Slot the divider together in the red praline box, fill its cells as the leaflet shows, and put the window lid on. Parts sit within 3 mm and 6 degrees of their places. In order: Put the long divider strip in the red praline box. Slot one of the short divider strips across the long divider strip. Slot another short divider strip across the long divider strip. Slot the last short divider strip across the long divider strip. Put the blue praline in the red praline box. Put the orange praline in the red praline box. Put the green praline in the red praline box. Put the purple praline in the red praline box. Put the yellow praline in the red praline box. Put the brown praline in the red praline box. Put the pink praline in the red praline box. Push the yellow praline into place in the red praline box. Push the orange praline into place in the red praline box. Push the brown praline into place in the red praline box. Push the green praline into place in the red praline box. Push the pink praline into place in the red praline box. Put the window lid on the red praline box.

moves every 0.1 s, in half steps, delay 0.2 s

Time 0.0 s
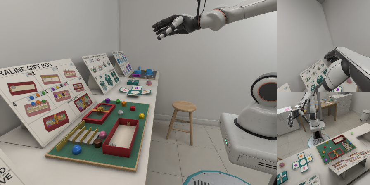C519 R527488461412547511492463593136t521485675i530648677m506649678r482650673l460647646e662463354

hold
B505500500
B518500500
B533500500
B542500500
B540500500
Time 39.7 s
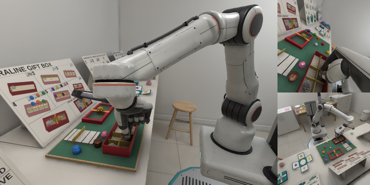C519 R495583361500599511528489595000t521556676i523579678m509564589r486561580l468560572e576490368

Rt500496500i499503500m500499506r500498506l501497509
Rm499499509r500496506l501499505
Rm499499508r500498505l500500504
hold
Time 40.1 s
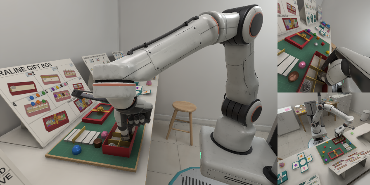C519 R495583361500599511528489595003t522550676i522584678m509562598r486558587l469557581e576490368

Rm500500503r500500503
R502496502r500501502l501499501
R502482502m500500501r500501502l501499501
R500464502i500499500m500500501l501499502
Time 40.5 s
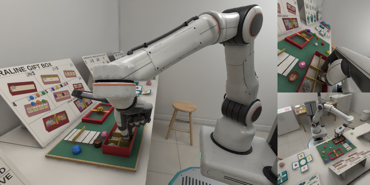C519 R495583361500599511528489595002t522549676i522584678m509562605r486556592l469556583e576490369

R491460502500488500500t500501500i500498500l501500501
R481470504500474498500t500509498i501490497m500500497r500500498l500500498
R474478504498468498500t500502500i500499500m500501500r499500500l501500500
R470482505498466500500t500506498i501493498m500500499r500500499l500500499
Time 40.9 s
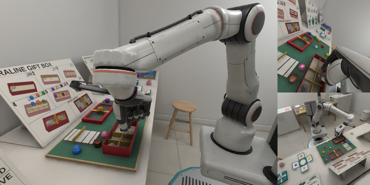C519 R492575362500599511515489598000t522554675i523578677m509562604r486557592l470556583e578488370

R468488507498464500500t499496502i499504502m500500502r500500502l500500501
R468494507498464500500t500501500i500498500m500499500r500501500
R466496507498464500500t500496501i499505501m500500501r500500501
R464496506496464501500
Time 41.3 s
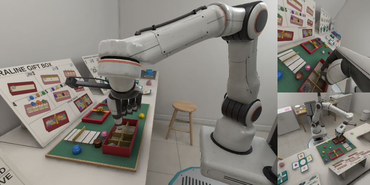C519 R485573363499600509492491599000t521553676i523579678m509562605r486557593l470556584e581486372

R464498506496464501500
R466498507498464502500
R466498507498464502500
R466498507496466501500
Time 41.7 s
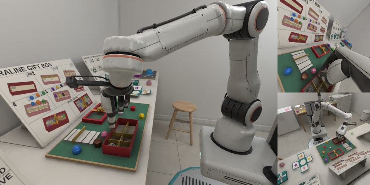C519 R476573364498600507461493592000t521551676i523581678m509562606r486557594l470556584e584485375

R466496507496466501500
R465498508498464502500
R465498508498464502500
R463498508498464502500
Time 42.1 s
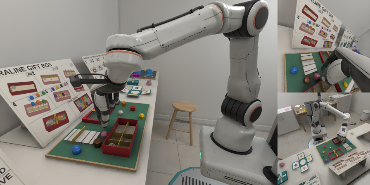C519 R467573365498600505438495578000t521551676i523581678m509562606r486557594l470556584e585484377

R464500506496464501500
R466502507496466501500
R465504508496466501500
R468504507496464501500
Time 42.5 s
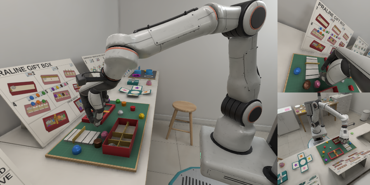C519 R460574366499600503421497561000t521551676i523581678m509562606r486557594l470556584e585484380

R468506507496464501500
R468510507496466501500
R470510507498470502500
R475508509498474502500
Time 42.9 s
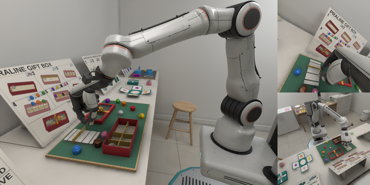C519 R452576367500600500406500535000t521551676i523581678m509562606r486557594l470556584e582484382

R487504505497484503500
hold
hold
R502498502
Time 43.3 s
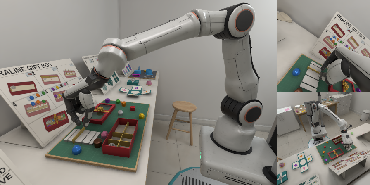C519 R449578368500600500403500526000t521551676i523581678m509562606r486557594l470556584e580485383

hold
R500506500498500498500
R500516498
R500522500
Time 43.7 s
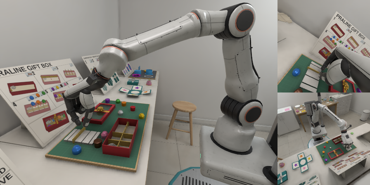C519 R449579368500600499403501526000t521551676i523581678m509562606r486557594l470556584e580485383

R502518500500498500500
R504514501
R504514501
R502508500
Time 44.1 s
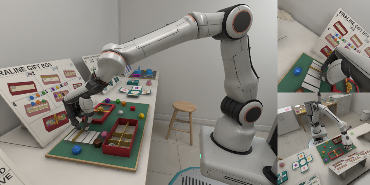C519 R449583367501600499403501525000t521551676i523581678m509562606r486557594l470556584e578486383

R502502500
Rt500500501
Rt500504501i500497501
hold
Rt500506499i501496500
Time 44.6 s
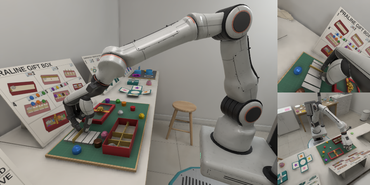C519 R449583367500600499403501525000t521552677i523580679m509562605r486557594l470556584e578486383

Ri501495500
Rt501512496i502487496m500500498r500500499l501500499
Rt502524491i504475489m500499495r500500496l501501496
Rt504535484i507464481
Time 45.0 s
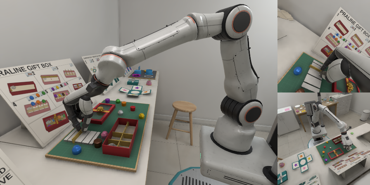C519 R448583367500600499403500525000t521557676i523575679m509562604r486557593l470556584e578486383

Ri507467482m500500495r500500496l501501496
Ri507466483m500500495r500500496l501501497
Rr500500496l500501497
Rm500500496r500501496l500500497
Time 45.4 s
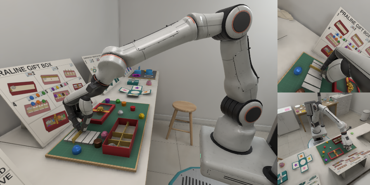C519 R448584367500600499403500525000t521559675i523575678m509562598r486557588l470557579e578486383

Rm500500496r500501496l500501497
hold
R504486501m500500496r499501496l500501497
R506468501498502500500
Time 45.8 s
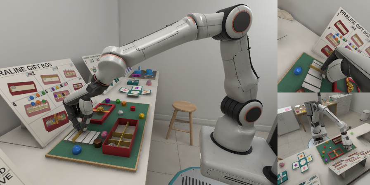C519 R448584367500600499403500525000t521560675i523575678m509561593r487558583l470558575e578486383

R514458503500512500500m500501497r499502498l500501498
R524462503502524500500
R531472501502530500500m500502498r500502499
R534476502502534500500
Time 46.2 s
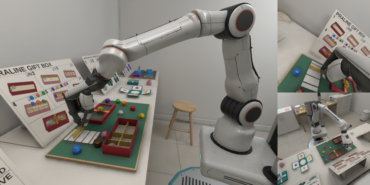C519 R451577368500600499406500534000t521560675i523576678m509563590r486559580l469559573e581485383

R536480502504536501500
R538484503504536499500
R538488503504536499500
R538492505504536501500
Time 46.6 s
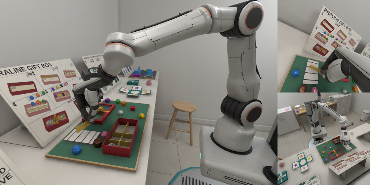C519 R458572368498600501418498557000t521560675i523576678m509564589r486560580l469560573e586483381

R540496503504534501500
R542498503504534499500
R542498503502536498500
R540500503502536498500
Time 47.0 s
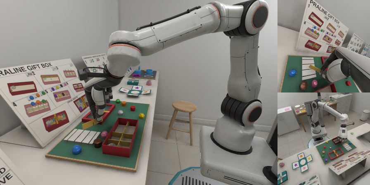C519 R468571369497600503439495579000t521560675i523576678m509564589r486560580l469560573e588483380

R540500505504536499500
R540500505504536499500
R540500503502536498500
R540500503502536498500
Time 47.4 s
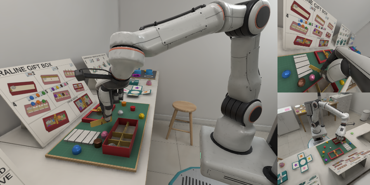C519 R476571370497600506463493593000t521560675i523576678m509564589r486560580l469560573e587483378

R542500503502536498500
R540500503502536498500t506532485r499501499
R540502505502536498500
R540502505504536499500
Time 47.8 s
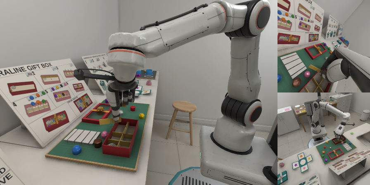C519 R484571370498600507486493599000t521560675i523576678m509564589r486560580l469560573e586484376

R540504505504536499500
R540506505502536498500
R534508504502532498500
R528508502502526498500
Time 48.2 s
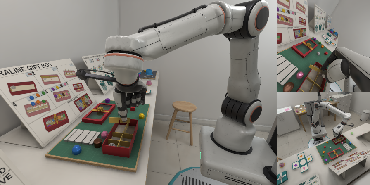C519 R493572371499600510516490598000t521560675i523576678m509564589r485561580l469560572e584485375

R518506502500516498500
hold
R502500502500502498500
R502498500
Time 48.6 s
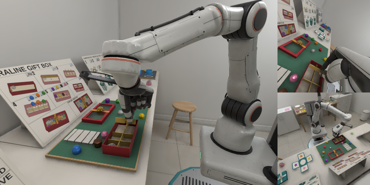C519 R496573372500599510525490596000t521560675i523576678m509564589r485561580l469560572e582485375

hold
hold
hold
R502500502502498500500
R500502502506496499500
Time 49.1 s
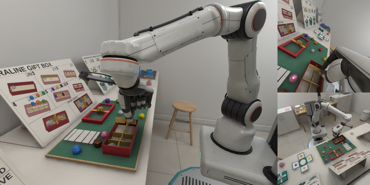C519 R496573372501599511525489596000t521560675i523576678m509564589r485561580l469560572e582486374

R500504502508494500500
R500508500
R502510500
R503508503
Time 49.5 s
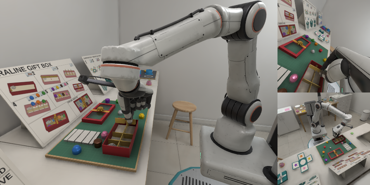C519 R496575372501599515522485596000t521560675i523576678m509564589r485561580l469560572e581486373

R503508503
R502508502
R500510500
R502510500
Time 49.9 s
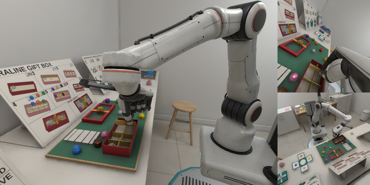C519 R496577372501599515523485596000t521560675i523576678m509564589r485561580l469560572e581486373

R502508500
R502508502
R502508502
R502508502
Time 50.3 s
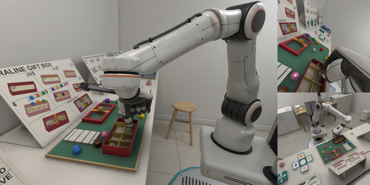C519 R496579372501599515523485596000t521560675i523576678m509564589r485561580l469560572e580487373

R502508500
R502510500
R502510500
R502508500
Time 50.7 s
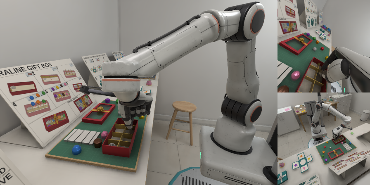C519 R496582372501599515523485596000t521560675i523576678m509564589r485561580l469560572e579487372

R502506500
hold
hold
hold
